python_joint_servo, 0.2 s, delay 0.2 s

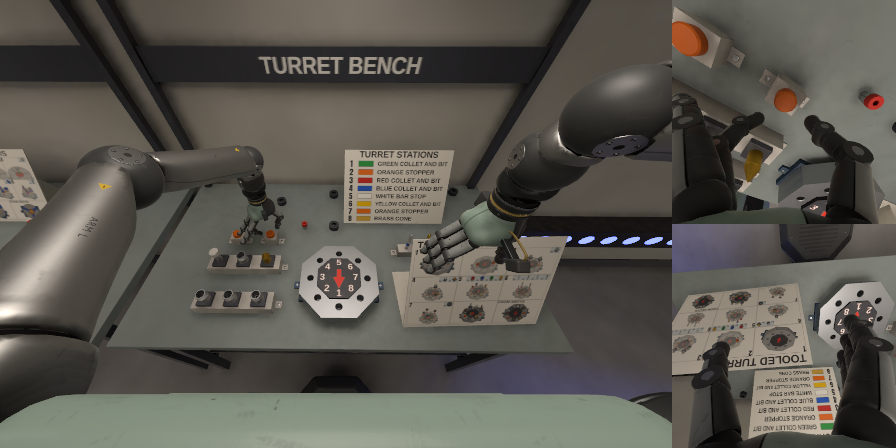R joints 141 56 -124 138 -77 25 77, 373 -264 354, 0 0 -100, 0 100 0, 126, tips 0 -75 145, 23 74 147, 0 74 147, -23 74 147. L joints 90 20 -127 56 -60 20 -110, 656 254 95, -1 1 -100, 48 -88 -1, 46, tips 0 33 145, 23 -98 133, 0 -31 147, -23 -98 133. Torso joints 849. Base. Head 0 50. Camera 133 0 751, 64 0 -77, 0 -100 0
right.servo_j([2.463, 0.978, -2.164, 2.409, -1.347, 0.441, 1.337])
right.gripper.move(0.126)
right.move_thumb(0.000, -0.075, 0.145)
right.move_index(0.023, 0.074, 0.147)
right.move_middle(0.000, 0.074, 0.147)
right.move_ring(-0.023, 0.074, 0.147)
left.servo_j([1.579, 0.347, -2.208, 0.971, -1.042, 0.347, -1.923])
left.gripper.move(0.046)
left.move_thumb(0.000, 0.033, 0.145)
left.move_index(0.023, -0.098, 0.133)
left.move_middle(0.000, -0.031, 0.147)
left.move_ring(-0.023, -0.098, 0.133)
torso.move(0.849)
base.move(0.000, 0.000, 0.000)
head.move(0.000, 0.873)

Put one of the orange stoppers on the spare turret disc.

left.servo_j([1.561, 0.333, -2.214, 0.941, -1.031, 0.352, -1.928])
left.gripper.move(0.047)
left.move_index(0.023, -0.099, 0.132)
left.move_ring(-0.023, -0.099, 0.132)
head.move(0.001, 0.871)
